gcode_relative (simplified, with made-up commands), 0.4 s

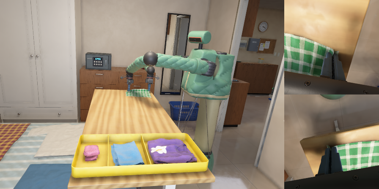R 519 -113 30, 0 -2 -100, -3 100 -2, 2. L 730 -135 13, 0 0 -100, -7 -100 0, 2. Base. Camera 916 1843 546, -16 -95 -28, -99 15 7

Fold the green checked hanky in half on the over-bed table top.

T1 G91 G1 X0.0 Y0.0 Z0.0 A0.0 B0.0 C0.0 S4.5
T2 G91 G1 X0.1 Y3.0 Z0.0 A0.0 B0.0 C0.0 S4.6
